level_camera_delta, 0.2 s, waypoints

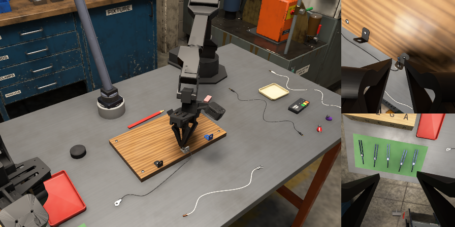R -259 458 277, -6 100 0, 65 4 76, 66. L 46 630 669, -6 94 -33, 47 31 83, 22. Camera 683, 1 61 79, 100 -1 0

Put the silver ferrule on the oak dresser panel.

R500500500 L499509499499501501500
